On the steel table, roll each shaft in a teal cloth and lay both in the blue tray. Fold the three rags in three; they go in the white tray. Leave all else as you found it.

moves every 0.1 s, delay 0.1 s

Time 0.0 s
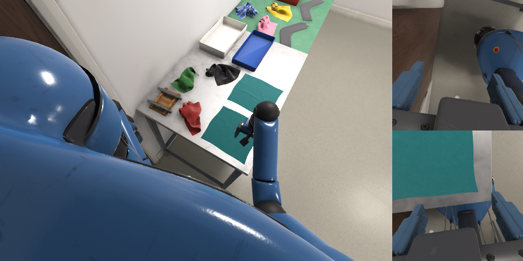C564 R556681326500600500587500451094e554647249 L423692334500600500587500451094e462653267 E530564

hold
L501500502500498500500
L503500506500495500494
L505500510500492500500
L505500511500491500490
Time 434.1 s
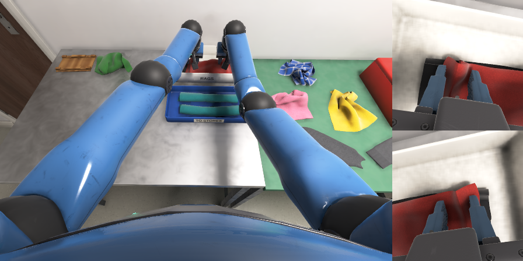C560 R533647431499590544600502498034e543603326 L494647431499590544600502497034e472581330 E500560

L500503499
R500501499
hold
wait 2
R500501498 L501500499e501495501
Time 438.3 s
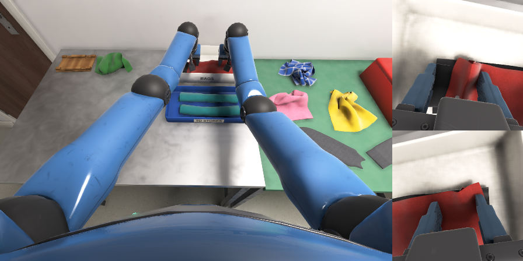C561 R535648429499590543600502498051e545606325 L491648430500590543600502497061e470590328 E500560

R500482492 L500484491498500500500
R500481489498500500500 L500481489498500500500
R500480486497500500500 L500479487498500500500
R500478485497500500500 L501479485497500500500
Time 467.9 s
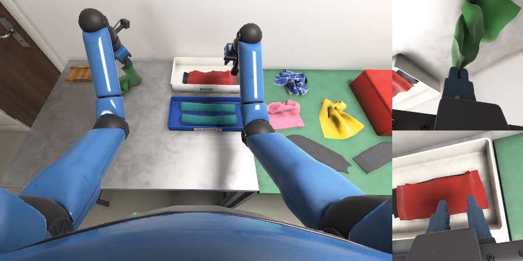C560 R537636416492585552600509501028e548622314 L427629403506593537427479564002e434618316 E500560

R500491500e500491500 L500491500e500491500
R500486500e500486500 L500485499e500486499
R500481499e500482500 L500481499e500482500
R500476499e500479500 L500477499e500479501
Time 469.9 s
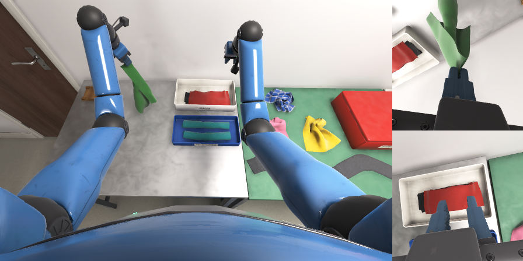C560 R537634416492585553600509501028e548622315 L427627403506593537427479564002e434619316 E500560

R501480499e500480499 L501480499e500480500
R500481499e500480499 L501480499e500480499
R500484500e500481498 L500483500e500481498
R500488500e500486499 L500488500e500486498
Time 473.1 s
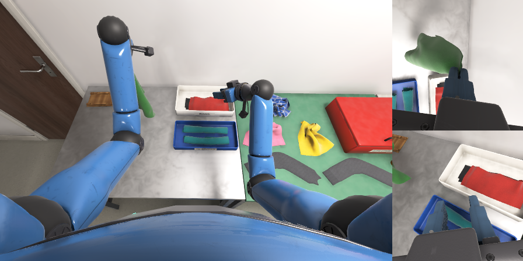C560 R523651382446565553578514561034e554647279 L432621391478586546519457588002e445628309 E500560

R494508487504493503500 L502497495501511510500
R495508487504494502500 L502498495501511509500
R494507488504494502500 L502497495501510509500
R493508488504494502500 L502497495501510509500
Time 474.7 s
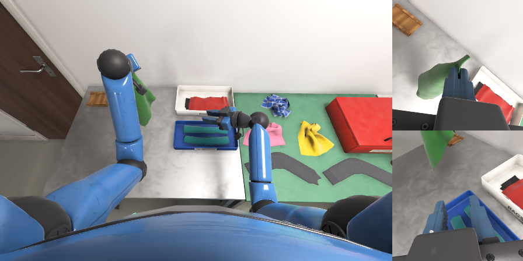C560 R509664361419543540546506588034e554653259 L435618383479568571587480545002e447641292 E500560

R490505489503493503500 L501498495505512508500
R491505490503493503500 L501498496504512508500
R492505490503494503500 L502498496504511507500
R492504491503495503500 L502499496504509507500
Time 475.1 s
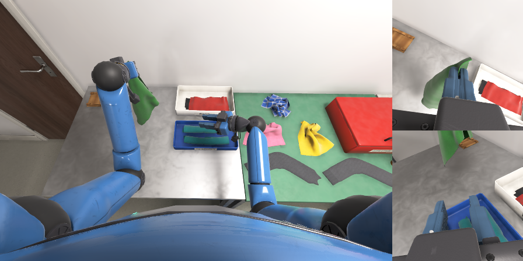C560 R505666356413537533536503593034e554653258 L435617381486560578596489526002e445644285 E500560

R493504492503496503500 L501499496504508507500
R494503494502496503500 L501498497504507505500
R496503495502497502500 L501499498503506504500
R498501497 L500499499502503503500
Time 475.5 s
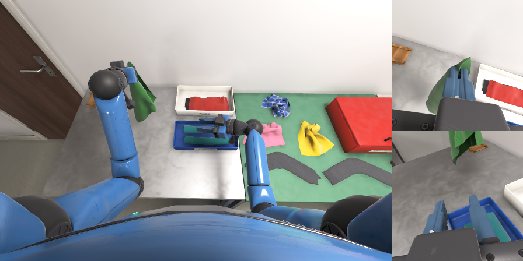C560 R502668353409532528530501596034e554653257 L436616379490554583599497513002e444647280 E500560

L500500499501501501500
hold
L500500500
hold
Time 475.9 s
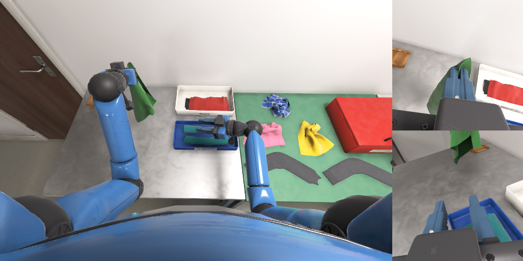C560 R501669352409531527529500596034e554653256 L436616379492553585600500510002e444647278 E500560

L500499500
hold
hold
hold
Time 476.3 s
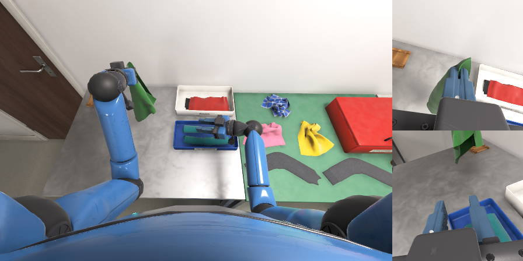C560 R501669352409531527529500596034e554653256 L436616379492553585599500510002e444647279 E500560

hold
hold
hold
hold
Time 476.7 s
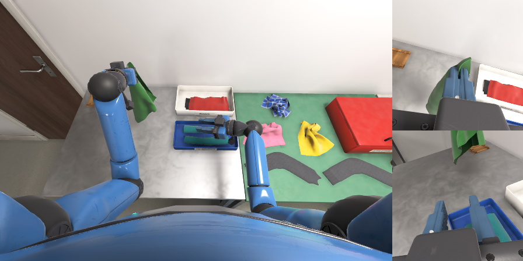C560 R501669352409531527529500596034e554653256 L436616379492553585599500510002e444647279 E500560

hold
hold
hold
hold
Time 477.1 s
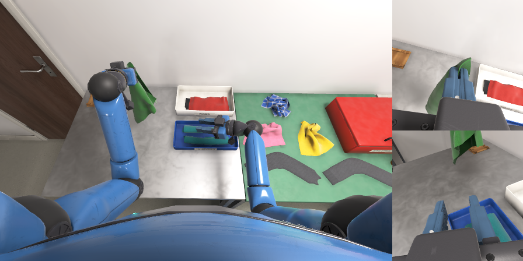C560 R501669352409531527529500596034e554653256 L436616379492553585599500510002e444647279 E500560

hold
hold
hold
hold
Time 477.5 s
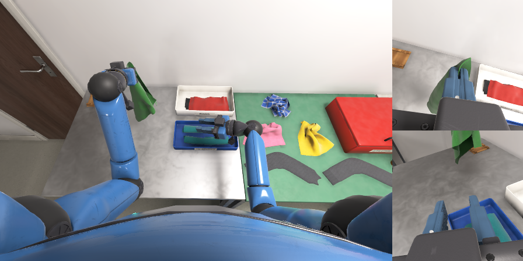C560 R501669352409531527529500596034e554653256 L436616379492553585599500510002e444647279 E500560

hold
hold
hold
hold
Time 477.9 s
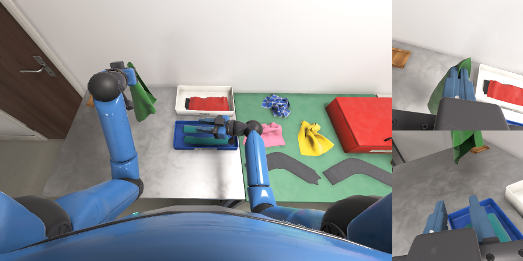C560 R501669352409531527529500596034e554653256 L436616379492553585599500510002e444647279 E500560

hold
hold
hold
hold
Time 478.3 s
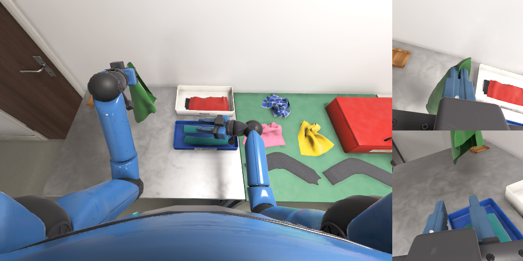C560 R501669352409531527529500596034e554653256 L436616379492553585599500510002e444647279 E500560

hold
hold
hold
hold
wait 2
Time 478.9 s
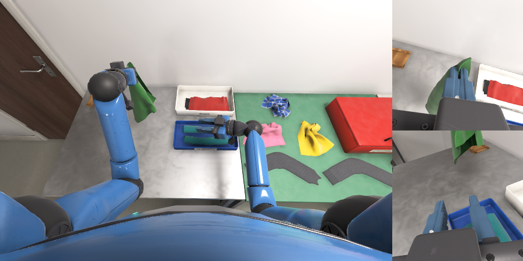C560 R501669352409531527529500596034e554653256 L436616379492553585599500510002e444647279 E500560

hold
hold
hold
hold
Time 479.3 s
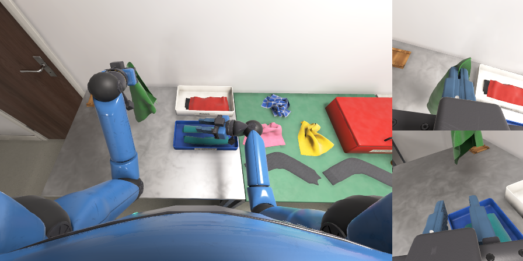C560 R501669352409531527529500596034e554653256 L436616379492553585599500510002e444647279 E500560

hold
hold
hold
L502501502498501499500
L504502503495502497500
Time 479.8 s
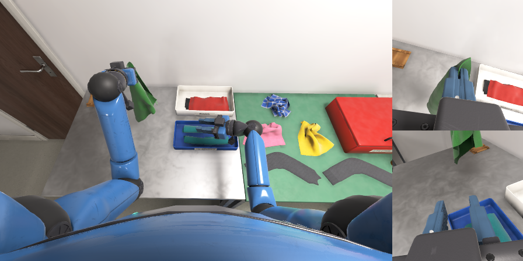C560 R501669352409531527529500596034e554653256 L436616379492553584600499510002e444647279 E500560

L506503505494503495500
L507503506493503494500
L507504506492503493500
L508504506492504493500
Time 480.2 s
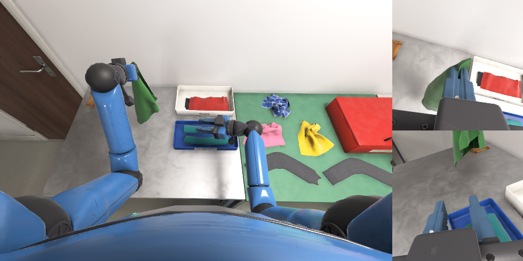C560 R501669352409531527529500596034e554653256 L439618381498560580600494507002e443645284 E500560

L508504507492504493500
L508504507492504493500
L508504506492503494500
L508504506492503495500
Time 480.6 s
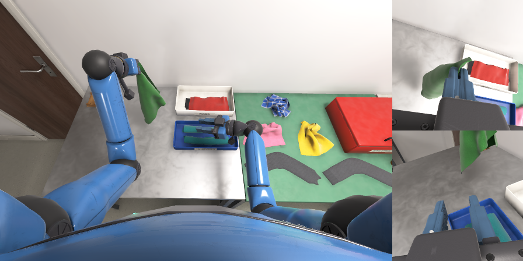C560 R501669352409531527529500596034e554653256 L443620385511570571598482502002e441641291 E500560

L509504506491503495500
L509505507490502495500
L509505507490501495500
L509505507490501495500
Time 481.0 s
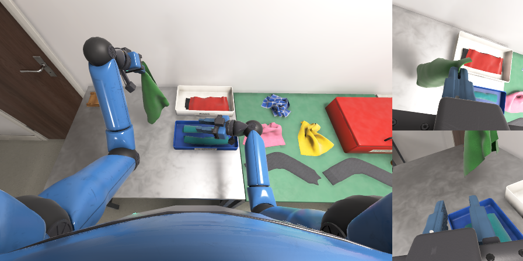C560 R501669352409531527529500596034e554653256 L446622388519578559597475502002e441636298 E500560

L508505507490502495500
L507505506491502496500
L506504505493500497500
L506502503494500497500
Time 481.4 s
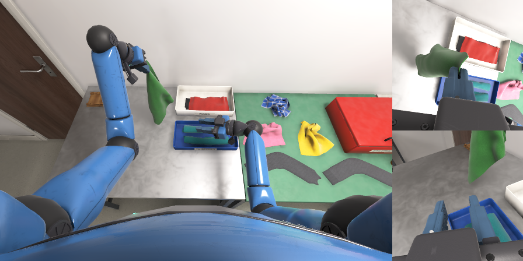C560 R501669352409531527529500596034e554653256 L449625390525584548595470504002e440631305 E500560

L503501501
hold
hold
hold
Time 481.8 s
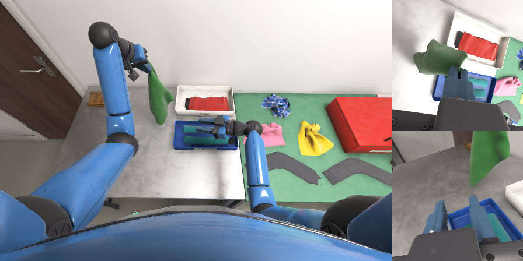C560 R501669352409531527529500596034e554653256 L451625391527586543594467506002e440629307 E500560

hold
hold
hold
hold
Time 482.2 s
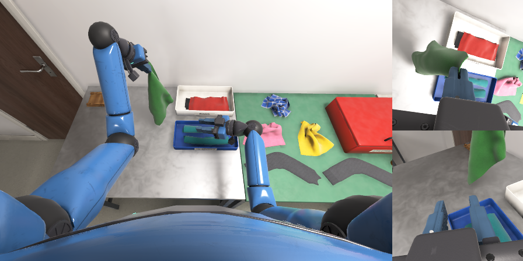C560 R501669352409531527529500596034e554653256 L451625391527586543594467506002e440629307 E500560

hold
hold
hold
hold
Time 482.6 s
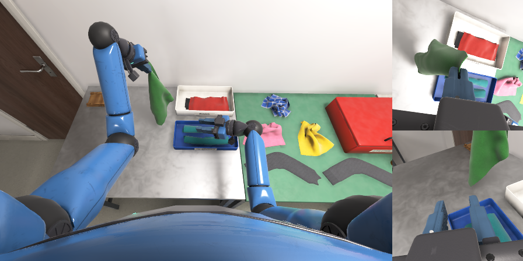C560 R501669352409531527529500596034e554653256 L451625391527586543594467506002e440629307 E500560

hold
hold
L500499499503500501500
L499497497506499503500
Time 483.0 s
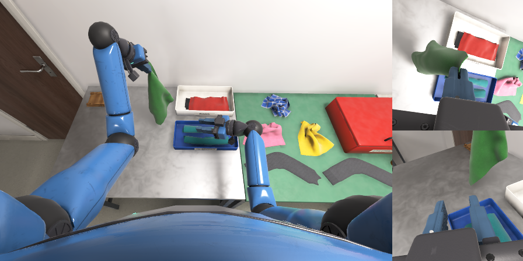C560 R501669352409531527529500596034e554653256 L451625391527586544594468506002e440629307 E500560

L498496495508498504500
L498495493510498504500
L498494493511498505500
L498494493512498506500
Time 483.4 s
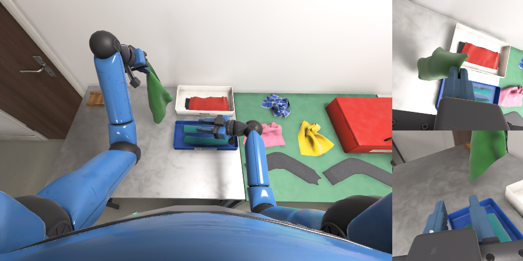C560 R501669352409531527529500596034e554653256 L450624389520580556596473504002e442633302 E500560

L498495493512498506500
L497496493511498506500
L497496493511499505500
L497496493511499505500
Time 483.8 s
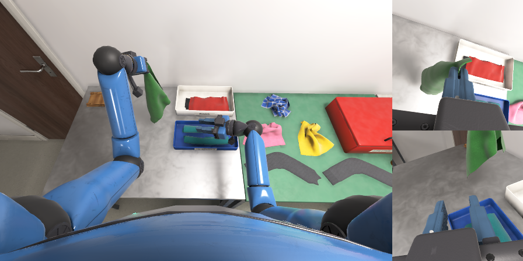C560 R501669352409531527529500596034e554653256 L449621386511571570598482503002e444639294 E500560

L496496493511498506500
L496496492511498507500
L496496491512498507500
L496496491512498507500
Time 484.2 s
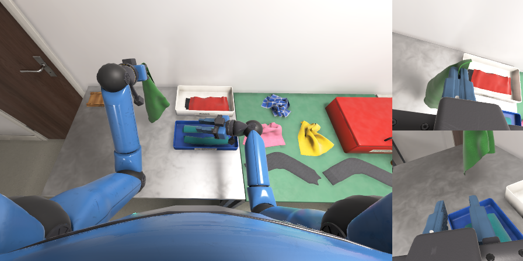C560 R501669352409531527529500596034e554653256 L447620383504560580599489503002e446645284 E500560

L496496491510497507500
L496497492509498507500
L497497493508499506500
L497498495507499504500
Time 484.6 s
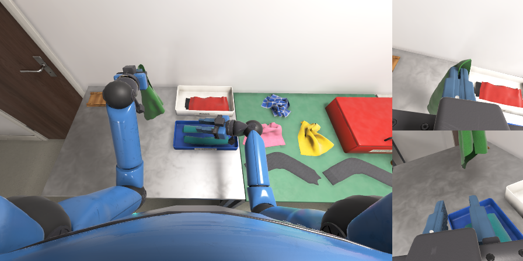C560 R501669352409531527529500596034e554653256 L445618379495545589600500505002e447649273 E500560

L498499497504499502500
hold
hold
hold
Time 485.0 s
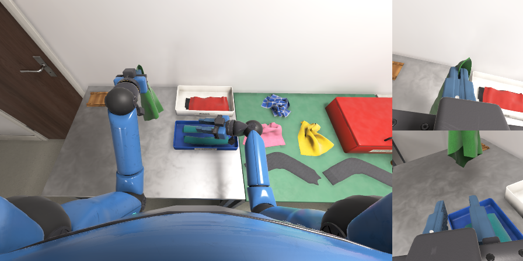C560 R501669352409531527529500596034e554653256 L445618378493541591600503507002e447651268 E500560

hold
hold
hold
hold
